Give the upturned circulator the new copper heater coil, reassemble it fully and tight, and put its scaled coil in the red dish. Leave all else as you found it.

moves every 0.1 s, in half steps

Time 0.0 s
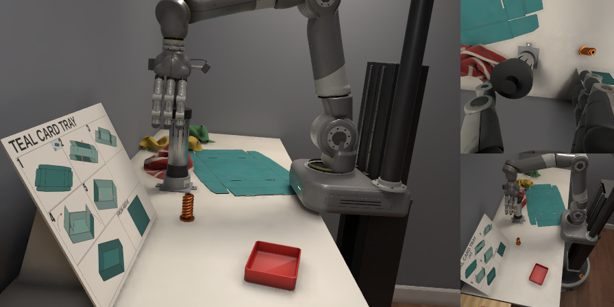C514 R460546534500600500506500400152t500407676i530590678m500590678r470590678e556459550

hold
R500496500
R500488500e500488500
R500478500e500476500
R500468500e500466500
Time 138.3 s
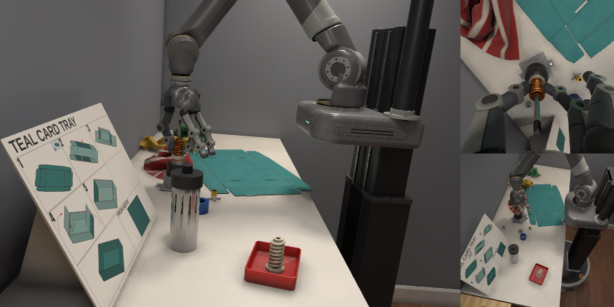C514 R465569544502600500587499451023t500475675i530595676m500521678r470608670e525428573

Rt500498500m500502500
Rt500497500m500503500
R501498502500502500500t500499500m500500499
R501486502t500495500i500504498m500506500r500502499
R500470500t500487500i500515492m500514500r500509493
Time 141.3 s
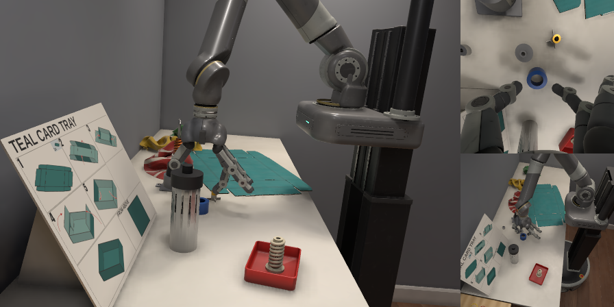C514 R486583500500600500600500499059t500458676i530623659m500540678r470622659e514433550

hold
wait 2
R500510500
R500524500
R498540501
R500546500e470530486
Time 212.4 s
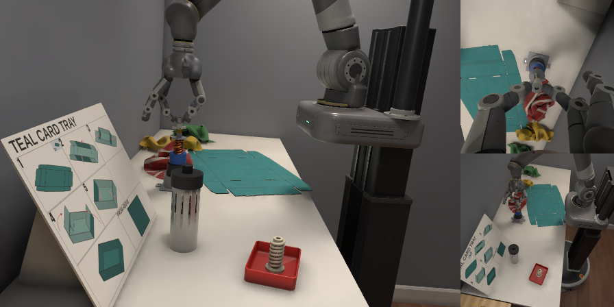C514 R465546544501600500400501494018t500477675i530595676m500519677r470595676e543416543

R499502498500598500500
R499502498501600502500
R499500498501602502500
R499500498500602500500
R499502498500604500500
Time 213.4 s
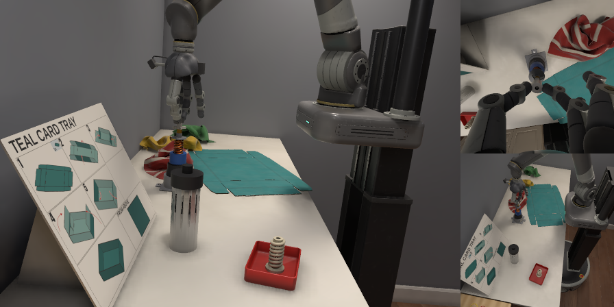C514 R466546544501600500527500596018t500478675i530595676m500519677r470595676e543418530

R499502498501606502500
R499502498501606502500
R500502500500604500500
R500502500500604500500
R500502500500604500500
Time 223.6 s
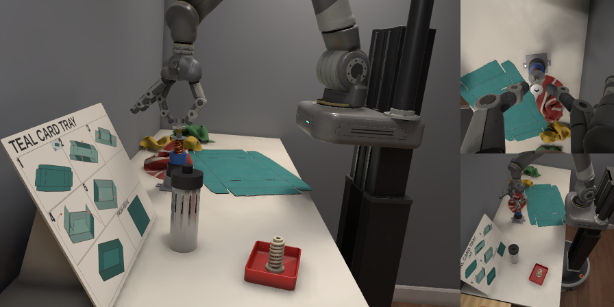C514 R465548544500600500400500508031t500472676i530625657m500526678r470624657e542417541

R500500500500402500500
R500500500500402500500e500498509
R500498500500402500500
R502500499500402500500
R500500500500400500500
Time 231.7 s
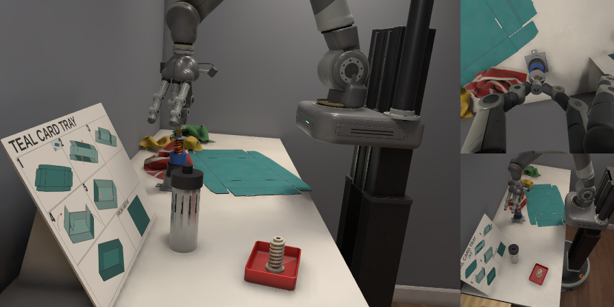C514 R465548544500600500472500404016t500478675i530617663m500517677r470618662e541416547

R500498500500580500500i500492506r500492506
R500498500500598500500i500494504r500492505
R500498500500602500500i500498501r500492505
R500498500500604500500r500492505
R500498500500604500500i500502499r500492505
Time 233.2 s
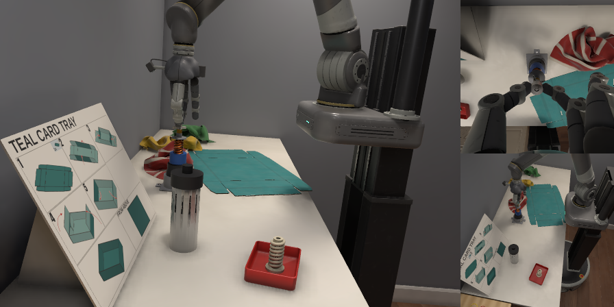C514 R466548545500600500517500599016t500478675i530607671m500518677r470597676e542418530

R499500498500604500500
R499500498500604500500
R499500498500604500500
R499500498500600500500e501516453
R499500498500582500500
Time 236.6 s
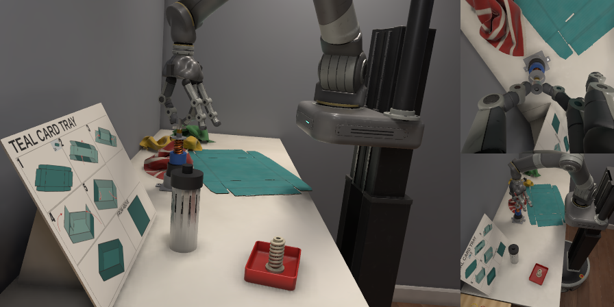C514 R466548544501600500588499452019t500476677i530603673m500519678r470595676e541431503

Rt500438502i500490504m500568501r500496502
Rt500446497i500494502m500561498
Rt500464492i500498500
Ri500502498m500514495
Rt500490496i500501498
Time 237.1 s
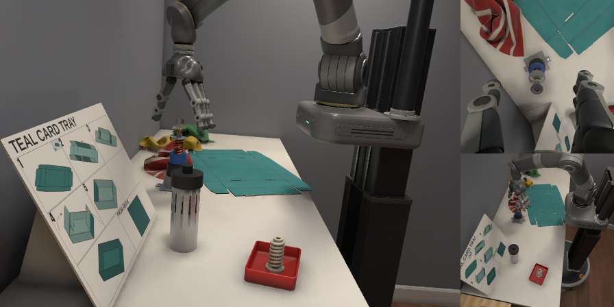C514 R466548544501600500587500451152t500412678i530588681m500586680r470591678e541431503

R500500500500498500500i500504497
R503496492500484500500t500498499
R504492480500466500500m500501500
R506486463500438500500
R508480449500414500500t500504499i500501495m500495500r500495500
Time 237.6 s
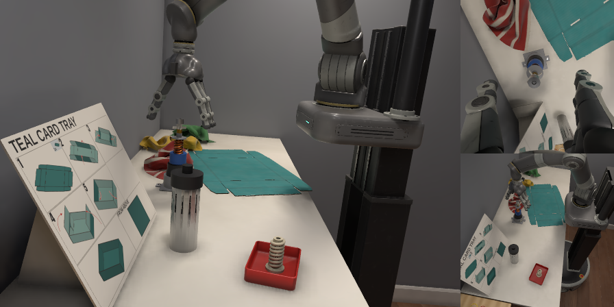C514 R466546540500600500597500478152t500408676i530585682m500591678r470591678e545427506

R509476442500400500500t500511499i500493496m500487500r500487500
R510474439500394500500t500511499i500492496m500488500
R511476436499394498500t500510500i500496497m500489500r500489500
R511478436499394498500t500508500i500492499m500489500r500489500
R510484439497392499500t500507500i500489500m500488500r500489500
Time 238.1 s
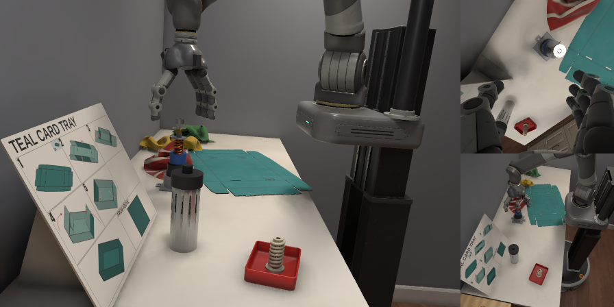C514 R469540524500600501577499564132t500421676i530578678m500576678r470576678e553419518

R510490439497392499500t500507500i500489500m500489500r500489500
R510498439500394500500t500507500i500489500m500489500r500489500
R511502436500394500500t500507500i500489500m500488500r500489500
R511504436499392498500t500508500i500489500m500488500r500489500
R510506439499392498500t500509500i500489500m500490500r500489500
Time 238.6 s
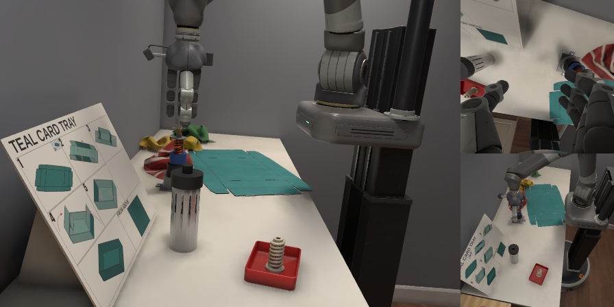C514 R472539507500600501482499598104t500430677i530560678m500558678r470559678e553417522

R510508439497394499500t500509500i500496500m500495500r500495500
R511508436497394499500t500510500i500495500m500497500r500495500
R511506438498392501500t500510499i500496500m500498500
R511506438500392500500t500499500i500499500m500499500r500499500
R510506439500392500500t500506500i500495500m500495500r500495500e488508486
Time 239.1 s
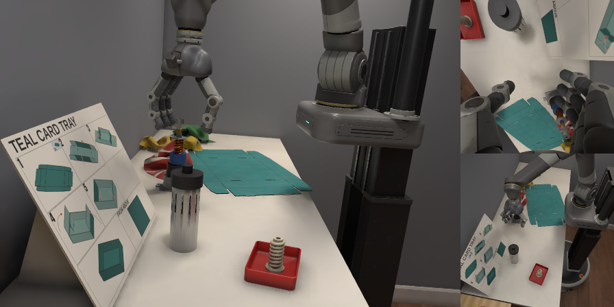C514 R475541488500600501403500523084t500443676i530551678m500550678r470550678e550418521

R510508439499392498500t500502500i500498500m500499500r500499500e487508484
R511508436497394499500t500504500
R510508439498394501500t500504500
R510506439500392500500t500507500i500496500m500497500r500497500
R511506438500392500500t500517498i500491499m500492499r500491499
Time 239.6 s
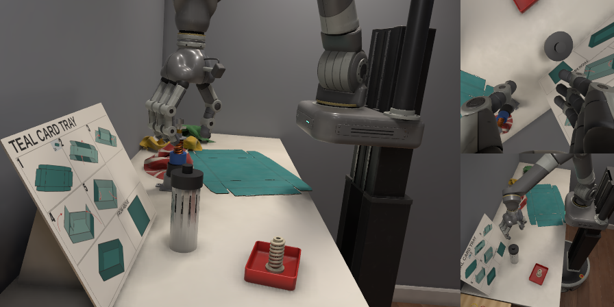C514 R478543470500600501432501427078t500447676i530549678m500548678r470549678e546421518

R511508436499392498500t500501500i500501500m500501500r500501500
R510508439499392498500
R509506442498398501500t500493500
R509506446498406501500
R507504461500430500500
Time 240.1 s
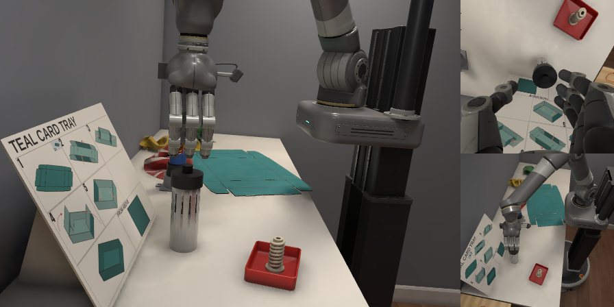C514 R480545455500600500517500401076t500449676i530549678m500549678r470549678e539425514

R505502475500456500500e495508489
R501502488497478499500
R501500497
hold
hold
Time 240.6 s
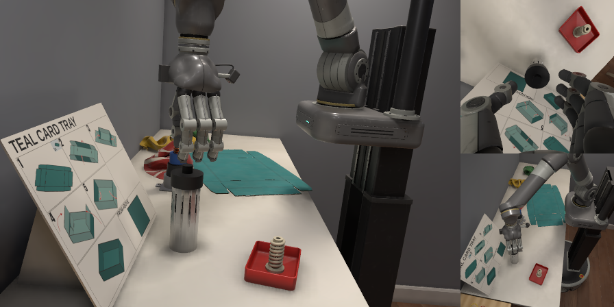C514 R481546450500600500546500411078t500448676i530549678m500549678r470549678e538427513

hold
hold
hold
R500510500
R500522500
R500538500
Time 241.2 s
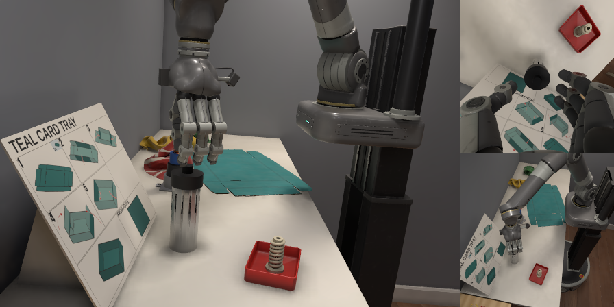C514 R481548450501600500545500411078t500448676i530549678m500549678r470549678e537427513

R500552500
R500562500
R500564500501500502500
R501564502
R501562502
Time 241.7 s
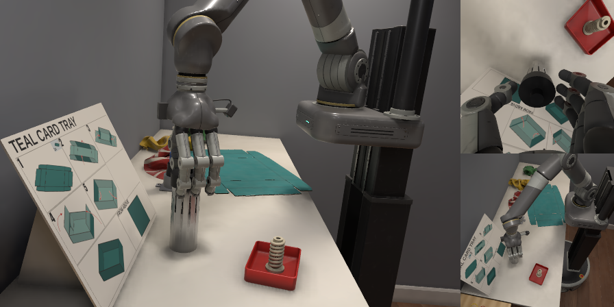C514 R481563450500600501545500411078t500448676i530549678m500549678r470549678e532434507

R500556500
R500550500
R500534500
R501518502t500504500i500496500m500496500r500496500
R501506502t500505500i500495500m500495500r500495500
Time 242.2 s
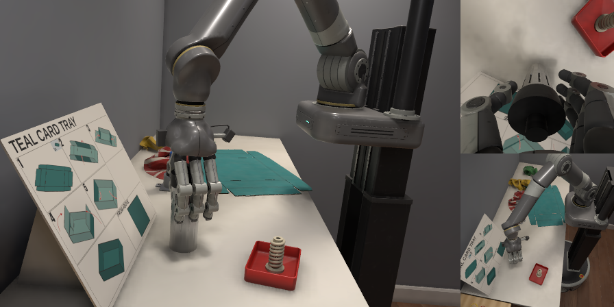C514 R481576450500600501545501411078t500448676i530549678m500549678r470549678e528439504

Rt500505500m500495500
R500498500500502500500t500505500i500495500m500495500r500495500
Rt500505500i500495500m500495500r500495500
Rt500505500i500495500m500495500r500495500
Rt500505500i500495500m500495500r500495500
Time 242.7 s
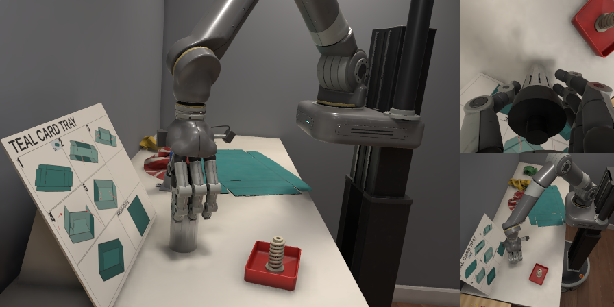C514 R481576450500600501544501410062t500455676i530542678m500541678r470541678e528439504

Rt500505500i500495500m500495500r500495500
R500500500500502500500t500505500i500494500m500495500r500494500
Rt500505500i500494500m500495500r500494500
Rt500501500i500494500m500500499r500494500
Rt500499500i500494500r500494500
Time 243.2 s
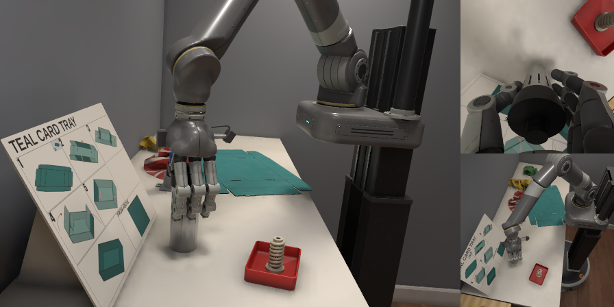C514 R481576450500600501544501410054t500460676i530535678m500537679r470534678e528439504

R500500500498502501500i500494500r500494500
Ri500494500r500494500
Ri500494500m500500501r500494500
Ri500494500r500494500
R500500500502502499500i500494500r500494500
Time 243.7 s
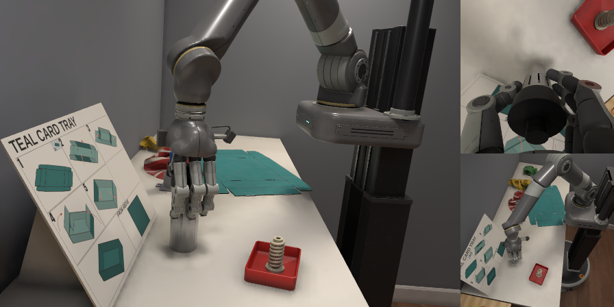C514 R481576450500600500543500410057t500459676i530525678m500539678r470525678e528439504

Ri500494500r500494500
Ri500499500r500498500
Rt500509498i500496498m500495499r500496498
Rt500519496i500492497m500490498r500492497
R498500501498502501500t500526493i500487495m500486497r500488495
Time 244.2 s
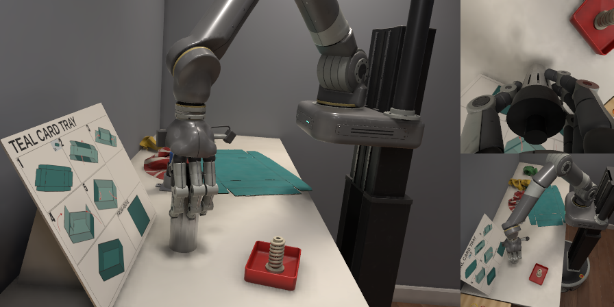C514 R481576450500600501542501409054t500460676i530522678m500537678r470521678e528439503

Rm500488497
Rt500524493i500486495m500486497r500487496
hold
hold
R503482501r500488496
R501464502
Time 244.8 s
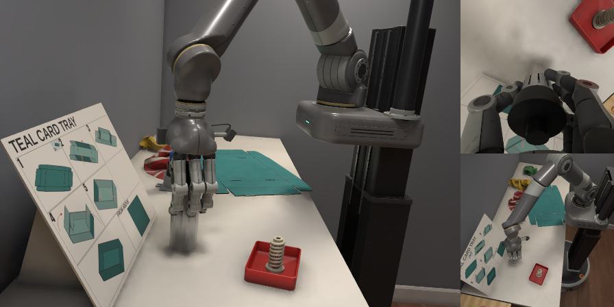C514 R481575450500600500541500409051t500462675i530522678m500536678r470520678e528438504

R498440510500498500500
R497424521e529462530
R493422544502494499500
R490428565502488499500
R486434579499486498500
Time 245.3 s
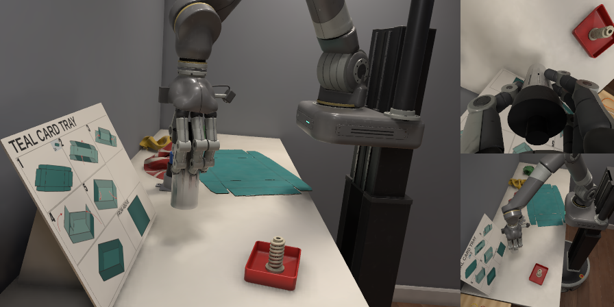C514 R479555461500600500547500412051t500462675i530522678m500536678r470520678e535427515

R484440589499486498500
R485442590502486499500
R487442589502486499500
R487444589502486499500
R485444590502486499500
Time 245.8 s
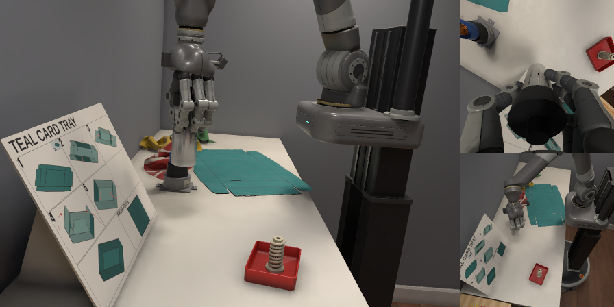C514 R475539486500600499559500419051t500462675i530522678m500536678r470520678e544417532

R485442590502486499500
R485442590502486499500
R485442590502484499500
R482442589502484499500
R482442589502486499500
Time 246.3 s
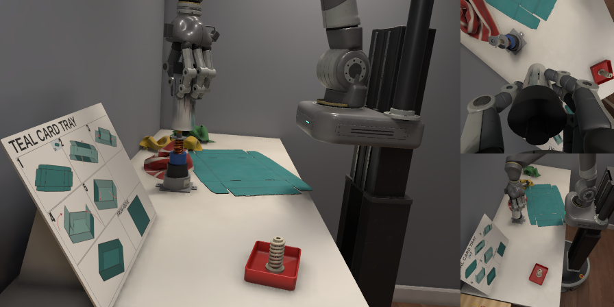C514 R471524508500600500569500428051t500462675i530522678m500536678r470520678e554412543

R483444591502486499500
R484452593502486499500
R483464596502484499500
R483480596502484499500
R485494586500486500500
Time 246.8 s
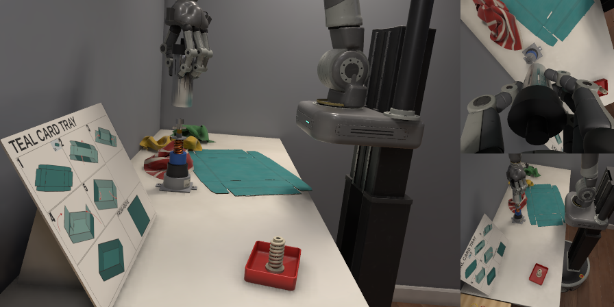C514 R467513537500600500580500440051t500462675i530522678m500536678r470520678e559410549

R489500564500490500500
R495502538
R497502517503498501500
hold
hold
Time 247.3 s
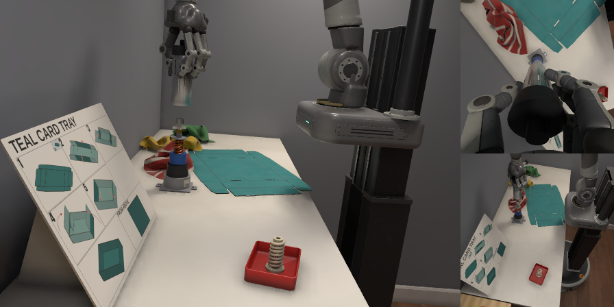C514 R465514544500600500582500443051t500462675i530522678m500536678r470520678e558411550

hold
hold
hold
R499500498
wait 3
R503510501500498500500
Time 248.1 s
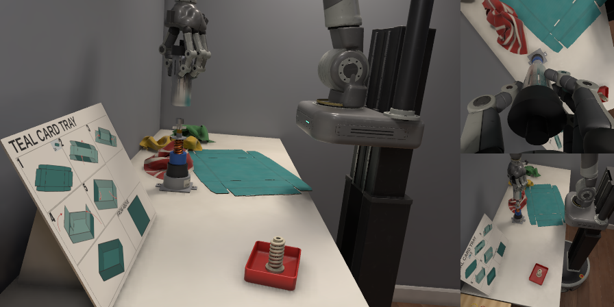C514 R465514544500600500582500443051t500462675i530522678m500536678r470520678e558411550

R503526501500494500500
R501548502500490500500
R501568502500486500500
R500580500500482500500
R500584500500482500500
